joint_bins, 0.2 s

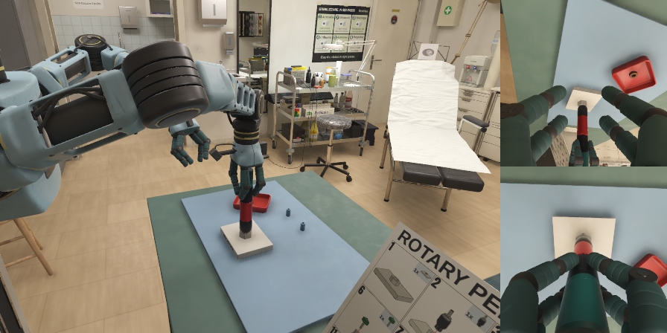R joints 117 25 -125 84 -63 71 137, 529 -130 1025, 0 0 -100, 0 100 0, 7, tips 19 -12 130, 19 11 130, -19 12 130, -19 -13 130. L joints 121 49 -127 113 -61 44 62, 469 100 1034, 13 -48 -87, 97 26 0, 36, tips 19 26 131, 19 -26 131, -19 -26 131, -19 26 131. Torso joints 741. Base. Camera 221 -753 1407, 41 81 -41, 89 -45 2

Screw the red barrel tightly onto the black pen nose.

128 127 128 127 128 129 133 21 128 125 129 128 131 128 128 131 128 128 125 128 128 128 128 128 128 128 128 82 128 128 128 128 128 128 128 128 128 128 128 128 128 128 128 128
